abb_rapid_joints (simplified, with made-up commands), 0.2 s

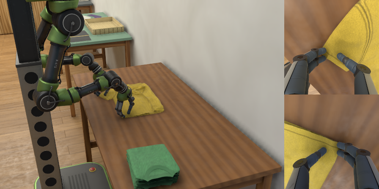R joints -10 -30 129 10 -61 165, 333 -158 18, 0 0 -100, -91 -41 0, 26, tips 0 -22 145, 12 22 146, -12 20 147. L joints -19 -41 134 9 -54 165, 263 144 18, 0 0 -100, 86 -51 0, 27, tips 0 22 145, 12 -22 146, -12 -22 146. Torso joints 625. Base. Camera -49 -1675 876, 27 86 -43, 95 -31 -3
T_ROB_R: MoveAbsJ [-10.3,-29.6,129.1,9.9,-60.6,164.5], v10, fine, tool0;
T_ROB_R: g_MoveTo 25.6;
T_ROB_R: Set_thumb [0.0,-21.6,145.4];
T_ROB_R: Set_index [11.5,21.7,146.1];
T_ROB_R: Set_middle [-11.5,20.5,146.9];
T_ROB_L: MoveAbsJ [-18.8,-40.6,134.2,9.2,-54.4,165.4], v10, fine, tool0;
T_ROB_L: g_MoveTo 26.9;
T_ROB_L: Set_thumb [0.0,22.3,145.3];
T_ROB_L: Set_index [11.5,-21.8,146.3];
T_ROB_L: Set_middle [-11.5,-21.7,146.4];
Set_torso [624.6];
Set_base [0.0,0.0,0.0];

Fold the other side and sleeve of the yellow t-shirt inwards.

T_ROB_R: MoveAbsJ [-10.7,-28.7,128.3,9.7,-60.8,165.0], v20, fine, tool0;
T_ROB_R: g_MoveTo 18.1;
T_ROB_R: Set_thumb [0.0,-16.6,145.4];
T_ROB_R: Set_index [11.5,17.7,147.1];
T_ROB_R: Set_middle [-11.5,14.5,146.9];
T_ROB_L: MoveAbsJ [-19.2,-39.7,133.7,8.8,-54.9,166.0], v20, fine, tool0;
T_ROB_L: g_MoveTo 20.6;
T_ROB_L: Set_thumb [0.0,18.3,145.3];
T_ROB_L: Set_index [11.5,-17.8,146.3];
T_ROB_L: Set_middle [-11.5,-17.7,146.4];
Set_base [0.1,0.2,0.0];
